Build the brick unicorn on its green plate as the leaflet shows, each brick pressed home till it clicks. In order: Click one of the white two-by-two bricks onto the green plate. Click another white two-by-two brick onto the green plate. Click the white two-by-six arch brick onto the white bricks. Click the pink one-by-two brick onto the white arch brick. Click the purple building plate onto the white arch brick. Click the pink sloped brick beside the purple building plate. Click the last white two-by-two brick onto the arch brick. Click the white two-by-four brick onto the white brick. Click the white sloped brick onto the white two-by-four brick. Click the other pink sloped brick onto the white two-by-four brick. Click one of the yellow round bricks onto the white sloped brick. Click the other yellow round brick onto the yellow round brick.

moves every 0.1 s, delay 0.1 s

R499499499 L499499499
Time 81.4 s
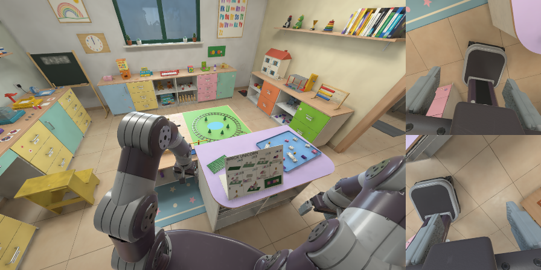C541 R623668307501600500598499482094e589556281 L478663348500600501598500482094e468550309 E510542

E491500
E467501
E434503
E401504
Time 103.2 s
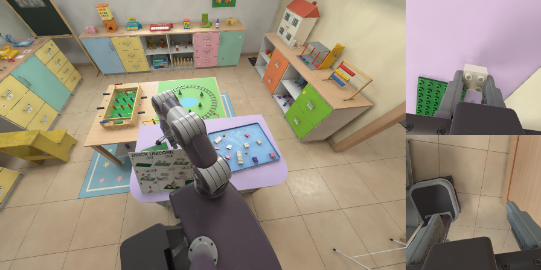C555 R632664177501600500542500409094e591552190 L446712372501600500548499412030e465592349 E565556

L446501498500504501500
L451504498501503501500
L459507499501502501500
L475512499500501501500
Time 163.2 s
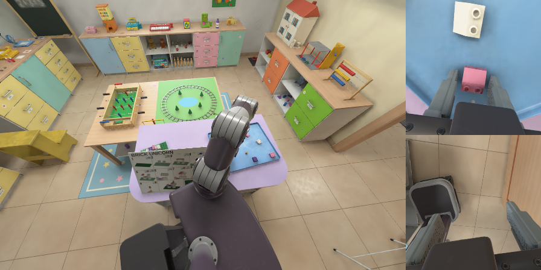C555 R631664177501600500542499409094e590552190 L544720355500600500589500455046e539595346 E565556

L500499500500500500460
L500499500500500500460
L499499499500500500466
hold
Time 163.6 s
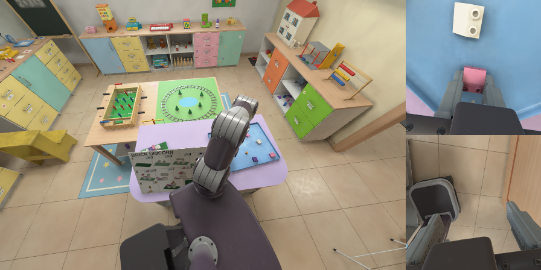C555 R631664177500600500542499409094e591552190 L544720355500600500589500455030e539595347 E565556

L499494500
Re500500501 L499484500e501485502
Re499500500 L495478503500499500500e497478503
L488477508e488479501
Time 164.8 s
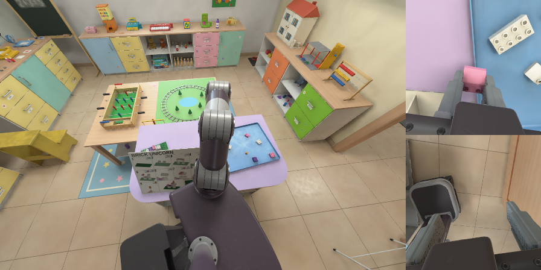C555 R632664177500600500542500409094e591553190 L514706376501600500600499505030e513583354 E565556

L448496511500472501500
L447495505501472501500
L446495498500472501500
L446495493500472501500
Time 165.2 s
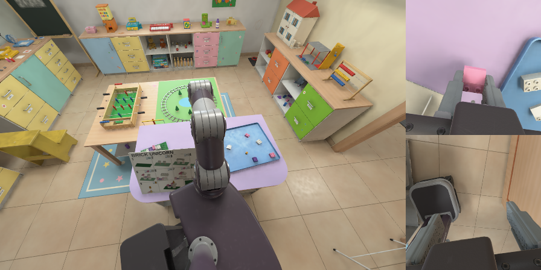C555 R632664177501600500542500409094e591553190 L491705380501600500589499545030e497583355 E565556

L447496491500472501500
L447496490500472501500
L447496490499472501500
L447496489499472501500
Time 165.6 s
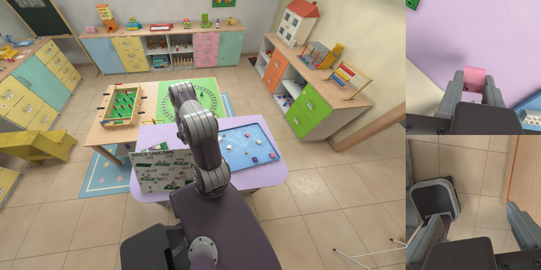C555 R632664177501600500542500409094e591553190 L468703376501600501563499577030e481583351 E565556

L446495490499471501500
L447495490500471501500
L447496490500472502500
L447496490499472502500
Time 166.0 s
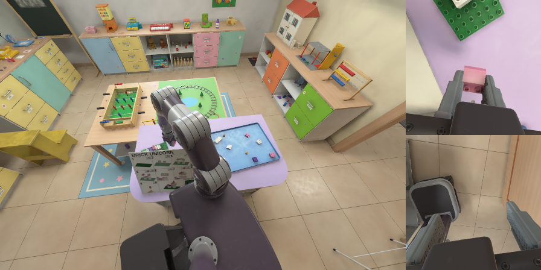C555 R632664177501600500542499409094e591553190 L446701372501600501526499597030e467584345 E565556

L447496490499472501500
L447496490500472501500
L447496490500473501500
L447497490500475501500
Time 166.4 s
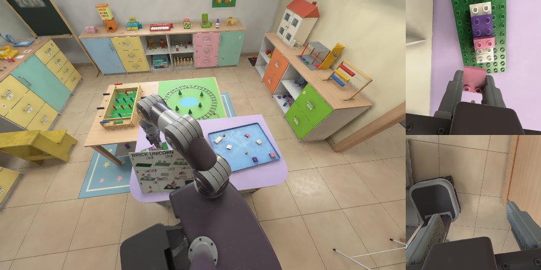C555 R632664177501600500542500409094e591553190 L423699368501600500484500599030e456588339 E565556

L451499491500480501500
L458502492500488501500
L470507494500494501500
L485512497
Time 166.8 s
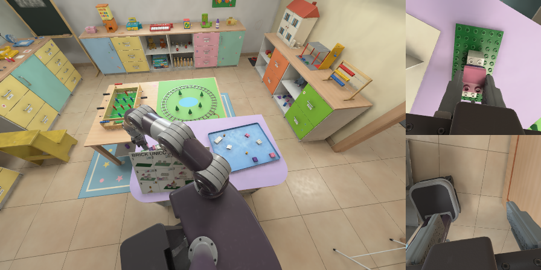C555 R632664177501600500542500409094e591553190 L403699364501600500461500592030e446596334 E565556

L495511499500499501500
hold
L501501500500500501500
hold
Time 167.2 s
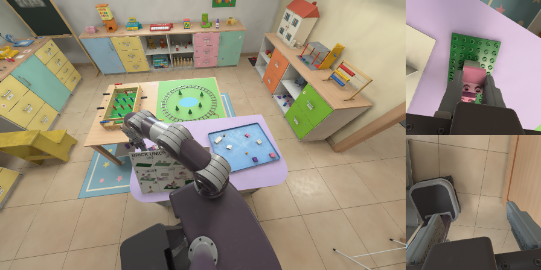C555 R632664177501600500542499409094e591553190 L400703364500600500459500591030e444602334 E565556

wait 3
L502499499
hold
hold
L501499500
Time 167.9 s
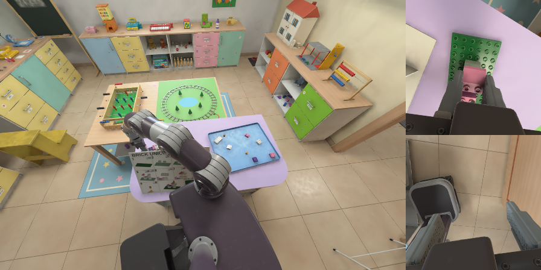C555 R632664177501600500542499409094e591553190 L401703364500600500459500591030e444601334 E565556

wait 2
L501502499
L501505498
L500507498
L501508499
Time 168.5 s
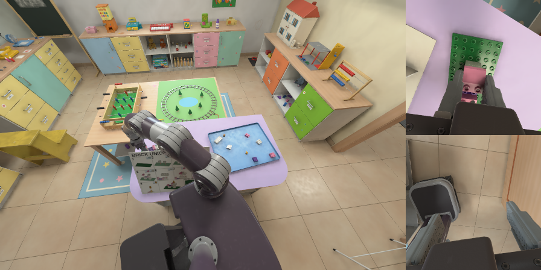C555 R632664177501600500542499409094e591553190 L401705363500600500459500591030e444602334 E565556

L501507500
L502507501
L501506500
L501505500
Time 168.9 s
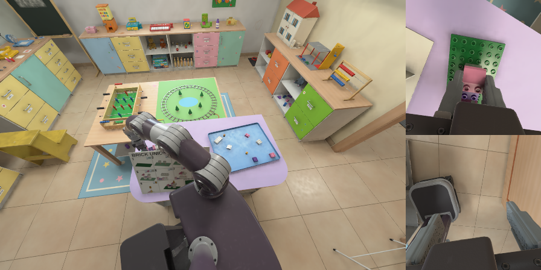C555 R632664177501600500542499409094e591553190 L401709363500600500459500591030e444606334 E565556

L501507499
L501509499
L501507499
hold
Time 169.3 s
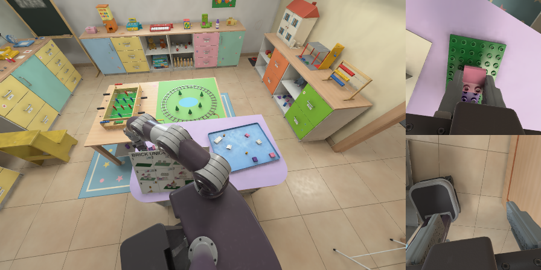C555 R632665177501600500542500409094e591553191 L400710364500600500459500591030e443608335 E565556

L501504500500500500500
L501501500
hold
hold
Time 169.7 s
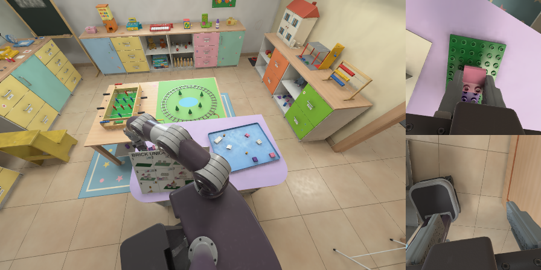C555 R632664177501600500542499409094e591553190 L401710364500600500459500591030e444607334 E565556

hold
L501500499500500500515
hold
L501500500
hold
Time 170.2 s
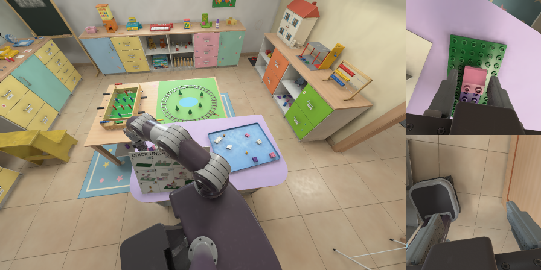C555 R632664177501600500542499409094e591553190 L401710363500600500459500591045e444607334 E565556

L501493500
L501483500
L507477500
L518477501
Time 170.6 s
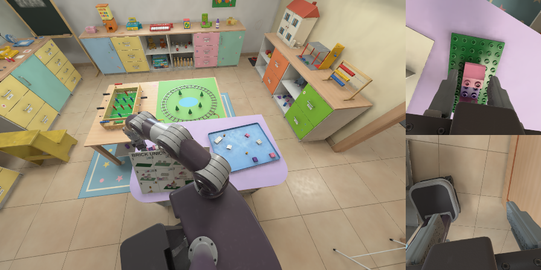C555 R632664177501600500542499409094e591553190 L401706363500600500459500591045e444604334 E565556

L532483503499502500500
L545492505499504500500
L553498506500507499500
L555501505500510499500
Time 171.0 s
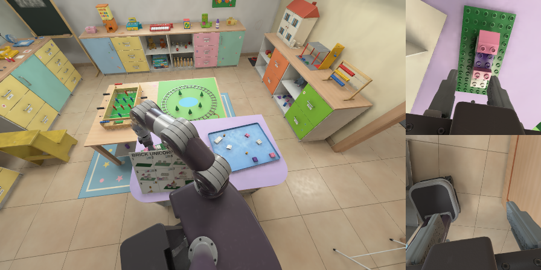C555 R632664177501600500542499409094e591553190 L417701365499600500463500593045e450592336 E565556

L556501505500511499500
L556501505500512499500
L555502506500512499500
L555502506500512499500
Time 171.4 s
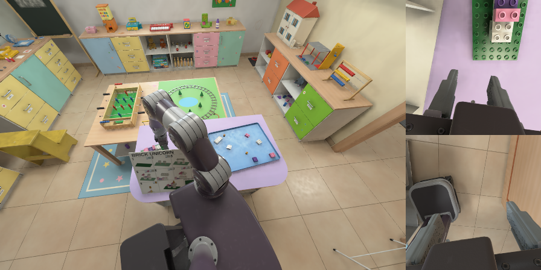C555 R632664177501600500542499409094e591553190 L440701368499600500479500598045e461585341 E565556

L556502505500513499500
L555502505500513500500
L555502506500512500500
L555502506500512499500
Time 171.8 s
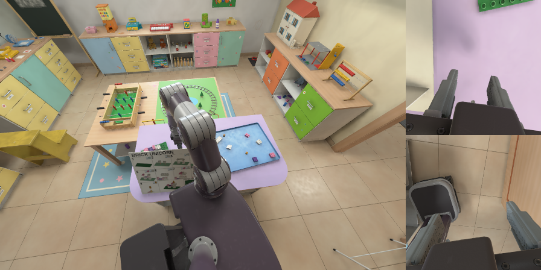C555 R632664177501600500542499409094e591553190 L464703370499600500498500600045e475582347 E565556

L555502506500512499500
L555502505500513499500
L555502506500513499500
L555502506500512499500
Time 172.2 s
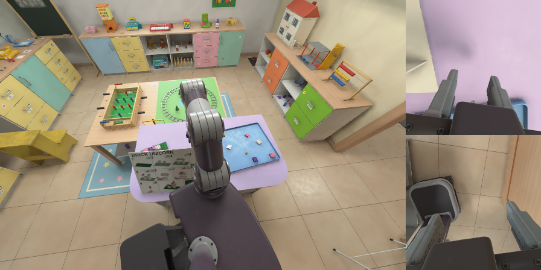C555 R632664177501600500542499409094e591553190 L488704373499600500516500599045e491581351 E565556

L555502506500512499500
L554502506500512499500
L555503506500513499500
L555503505500513498500
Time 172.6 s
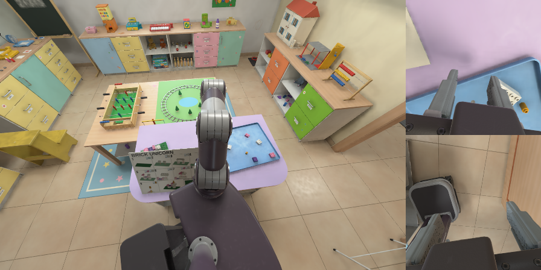C555 R632664177501600500542499409094e591553190 L511705375499600500534501594045e508582354 E565556

L555502506500512498500
L555502506500512499500
L555502507500513499500
L554502507500513499500
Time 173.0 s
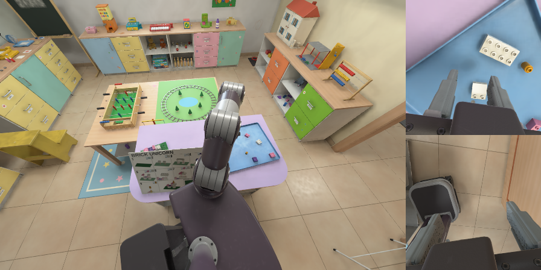C555 R631664177501600500542499409094e590553190 L535706378499600500551501586045e525584353 E565556

L555502506500512499500
L555503506500512498500
L555503506501512498500
L555502507501513499500
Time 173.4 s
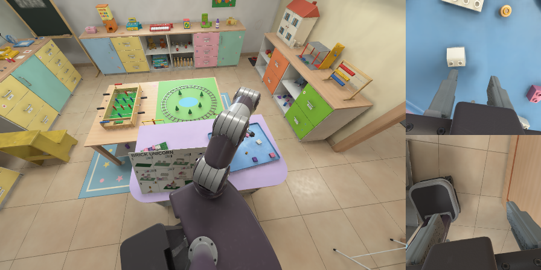C555 R631664177501600500542499409094e590553190 L559707380499600500566501576045e540589351 E565556

L555502507500513499500
L555502506500512499500
L555502506500511498500
L555502507501510498500
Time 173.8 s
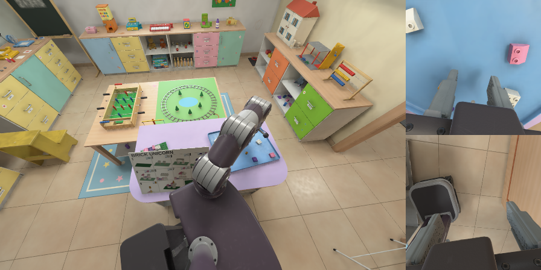C555 R631664177501600500542499409094e590553190 L583708383499600500578501562045e552598348 E565556

L552504507501508498500
L547507506502505498500
L534511504502503498500
L517515502
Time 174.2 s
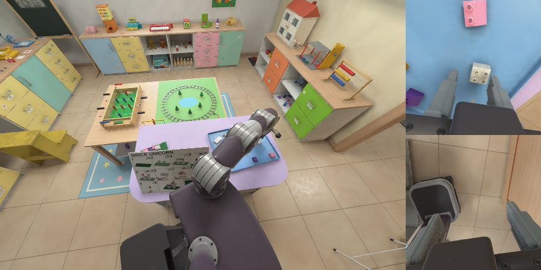C555 R631664177501600500542499409094e590553190 L604710385500600501584499554045e561613345 E565556

L506513501501500498500
L501506500
hold
hold
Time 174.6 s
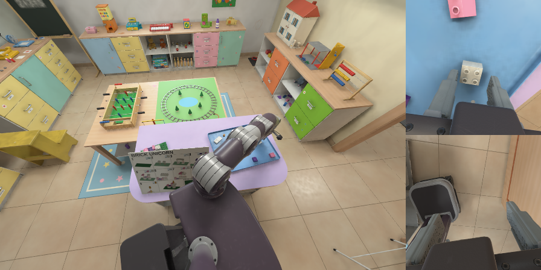C555 R631664177501600500542499409094e590553190 L607715386502600502584497554045e563621344 E565556

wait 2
L498499500
hold
L498499500
hold
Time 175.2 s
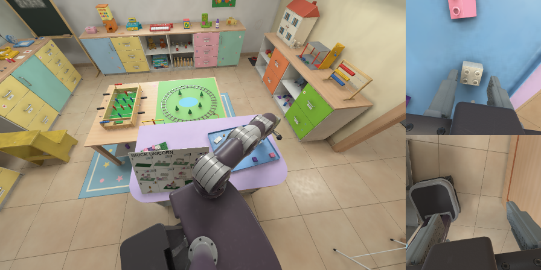C555 R631664177500600500542499409094e590553190 L606715386502600502584497554045e563621344 E565556

hold
hold
L498506499499500500500
L498512499
L497513499499500501500
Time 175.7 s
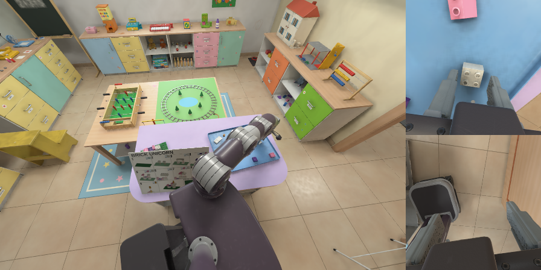C555 R631664177501600500542499409094e590553190 L606717386502600501584498554045e562623344 E565556

L498509499
L499505499
hold
hold
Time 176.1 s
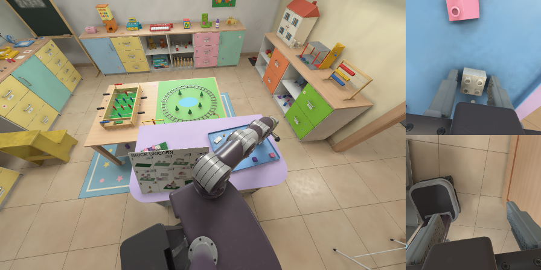C555 R631664177501600500542499409094e590553190 L606721386501600501584499554045e562629344 E565556

hold
L499499500500500500460
L499499499500500500460
L499499499500500500460
hold
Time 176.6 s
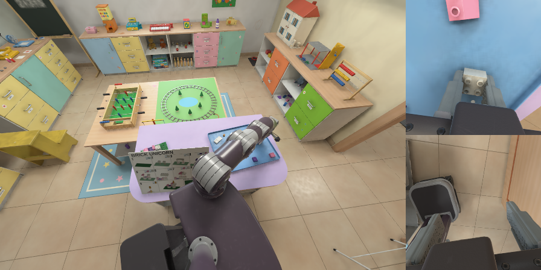C555 R631664177500600500542499409094e590553190 L606721386501600501584499554031e562629344 E565556

L498493500
L498482500
L492474499
L482472498
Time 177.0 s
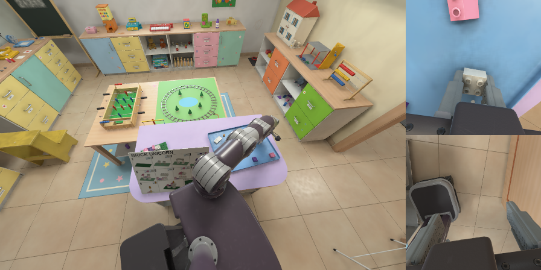C555 R631664177500600500542499409094e590553190 L606717386501600501584499554030e562625344 E565556

Re500500500 L468478497499497501500e491454508
L454486495499494501500
L445492495499492501500
L442495495499489501500
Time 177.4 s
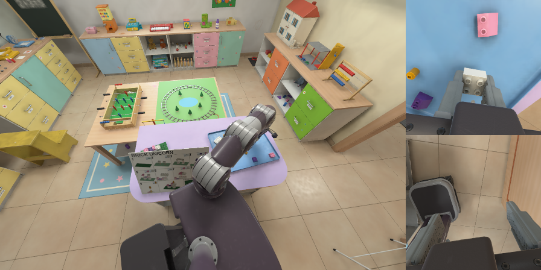C555 R631665177500600500542499409094e590553190 L593709385501600501582498558030e558605347 E565556

L442495495499487501500
L442495494499486501500
L442496494500486501500
L442496495500486501500
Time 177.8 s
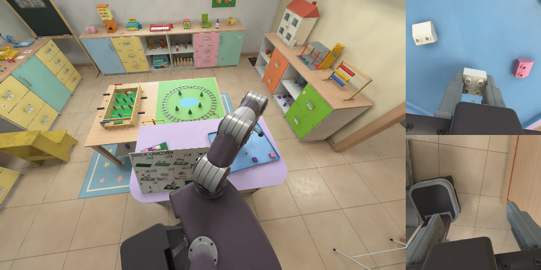C555 R631665177500600500542499409094e590553190 L569707383501600500570499571030e547593351 E565556

L442496495500486501500
L443496495499486501500
L443496495499486501500
L443496494500486501500
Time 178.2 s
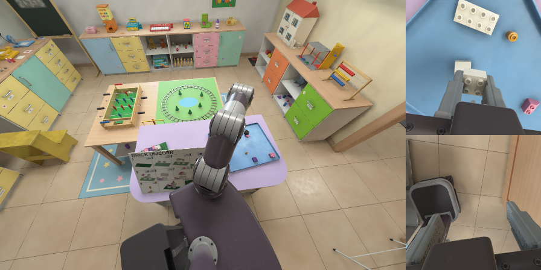C555 R631665177500600500542500409094e590553190 L544706381501600500554499584030e532586354 E565556

L442496494500486501500
L442496495500486501500
L443496495499486501500
L443496495499486501500
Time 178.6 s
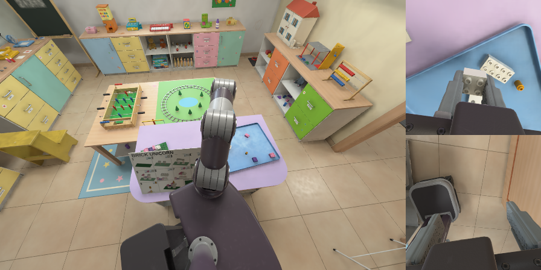C555 R632665177500600500542500409094e590553190 L520704379501600501535499594030e516582356 E565556

L442496495500486501500
L442496495500486501500
L443496495500486501500
L443496495500486501500
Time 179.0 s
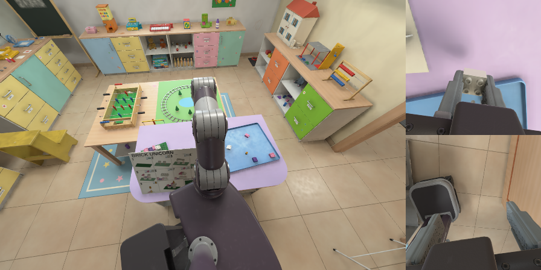C555 R632665177501600500542500409094e591553190 L495703377501600500515500599030e498580355 E565556

L443496495500486501500
L443496495500487501500
L442497495499486501500
L442497496499486501500
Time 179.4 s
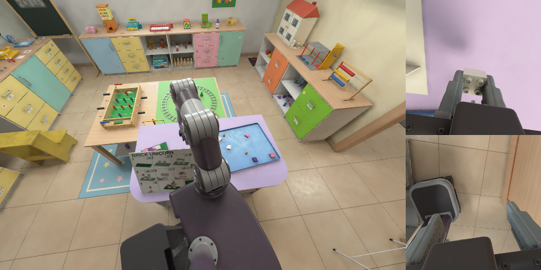C555 R632665177501600500542500409094e591553190 L471701376501600501494499600030e481580351 E565556

L443496496500486501500
L443496495500486501500
L443497495500487501500
L443497495500488501500
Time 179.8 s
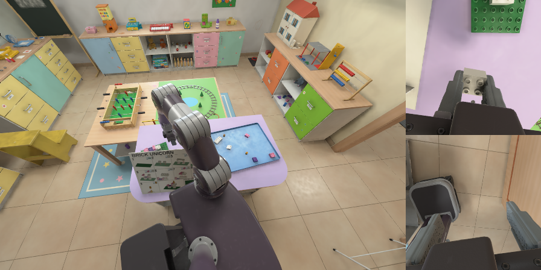C555 R632665177501600500542500409094e591553190 L447700374501600500473500596030e466583346 E565556

L446498496500491502500
L451501496500494502500
L464507497
L481513498500499501500
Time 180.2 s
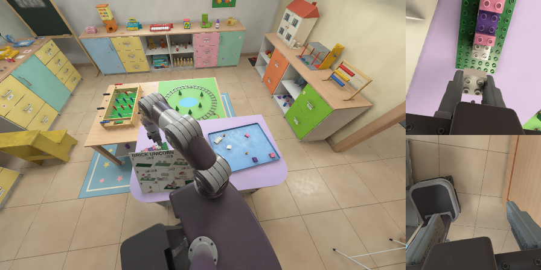C555 R632665177501600500542500409094e591553190 L424699372500600500460500592030e455589341 E565556

L493512499
L498506500
hold
hold
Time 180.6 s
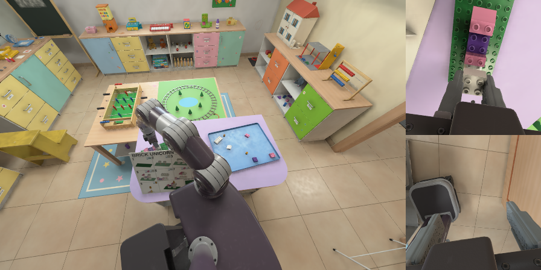C555 R632665177501600500542499409094e591553190 L418704372500600500459500591030e452595341 E565556

L501499499
hold
L501501499
L502504499500499500500
L502506499
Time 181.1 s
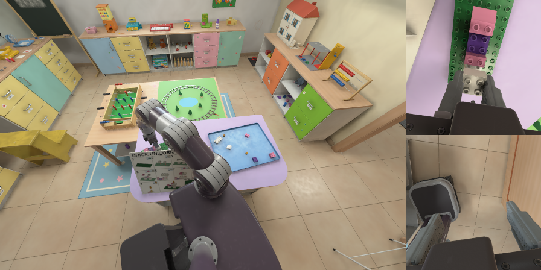C555 R632665177501600500542499409094e591553190 L419704372500600500459500591030e452595341 E565556

L501508500
L500509500
L499508499
L499506499
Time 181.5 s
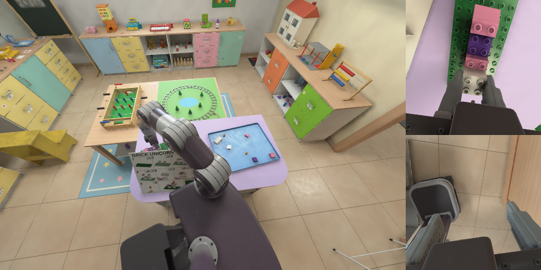C555 R632665177501600500542499409094e591553190 L419708372500600500459500591030e452598341 E565556

L500505499
L501507499
L500510500
L500511500
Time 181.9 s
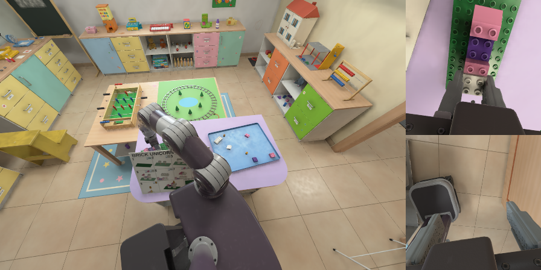C555 R632665177501600500542499409094e591553190 L418711371500600500459500591030e451600342 E565556

L501509500
L501507500
L501502500
L501500500
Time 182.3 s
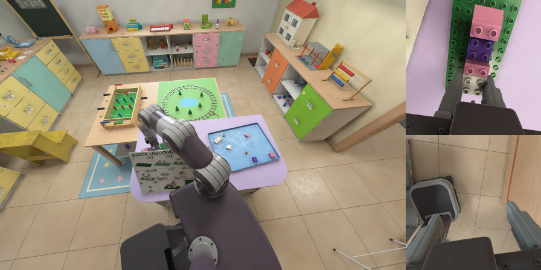C555 R632665177500600500542500409094e591553191 L418711372500600500459499591030e450602343 E565556

hold
L501499499
hold
hold
hold
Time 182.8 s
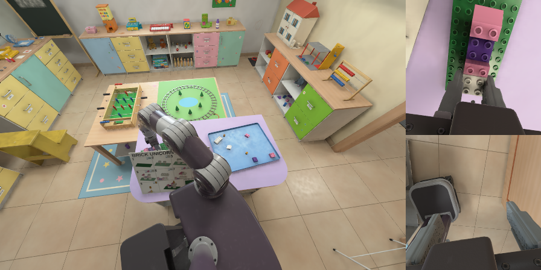C555 R632665177501600500542499409094e591553190 L419711371500600500459500591030e451601341 E565556

hold
L501499499
L502499499
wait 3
L500499500500500500515
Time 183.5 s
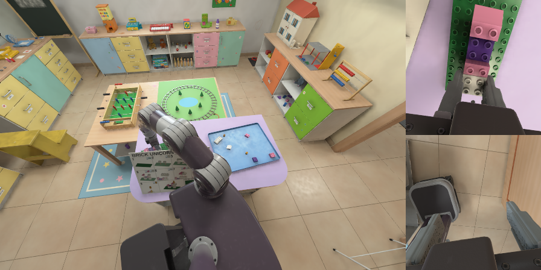C555 R632665177501600500542499409094e591553190 L419711371500600500459500591030e451601341 E565556

hold
hold
hold
L501494500
L501483500
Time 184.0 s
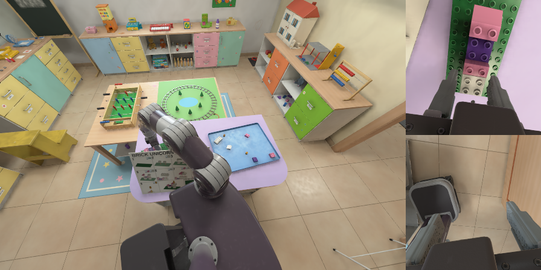C555 R632665177501600500542499409094e591553190 L419711371500600500459500591045e451601341 E565556

L507477500
L518478502
L531485505499498500500
L544494507499496499500
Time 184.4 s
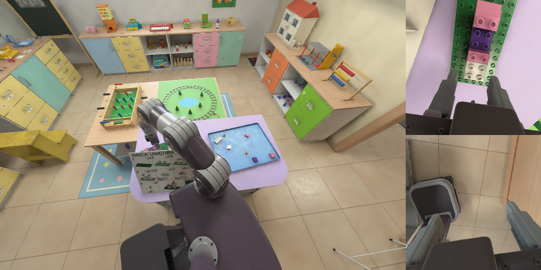C555 R632665177501600500542499409094e591553190 L422703372499600501459499591045e454593341 E565556

L552500508500496499500
L554502508500495500500
L554503508500494500500
L554503508500494499500
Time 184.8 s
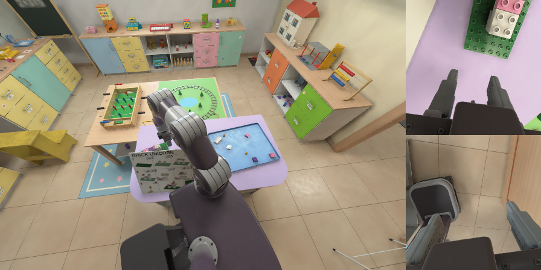C555 R632665177501600500542499409094e591553190 L443702375499600500453500588045e465586346 E565556

L555503508500494499500
L554504508500494499500
L555504508500494499500
L554504509500494500500
